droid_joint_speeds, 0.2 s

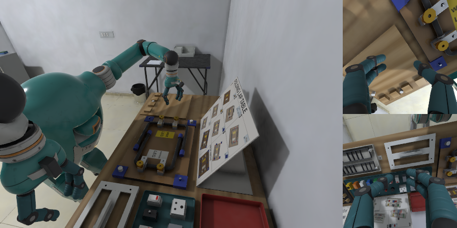R joints 124 101 -60 111 117 -112 -43, 409 -346 238, 1 0 -100, 1 100 0, 28, tips 0 -23 146, 12 22 146, -12 22 147. L joints 123 103 -85 120 -74 88 -82, 431 347 101, 0 0 -100, -57 -82 -1, 60, tips 0 39 146, 12 -38 146, -12 -38 147. Torso joints 348. Base. Camera 682 -458 563, -26 79 -55, 96 29 -4

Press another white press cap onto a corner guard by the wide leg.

[0.00, 0.00, 0.00, 0.01, 0.00, 0.00, 0.00, 0.78, 0.000, 0.000, 0.000, 0.000, 0.000, 0.000, 0.000, 0.000, 0.000, -0.11, 0.79, 0.09, 0.51, 0.06, 0.02, -1.41, 0.52, 0.000, 0.000, 0.000, 0.000, 0.000, 0.000, 0.000, 0.000, 0.000, 0.000, 0.000, 0.000, 0.00]
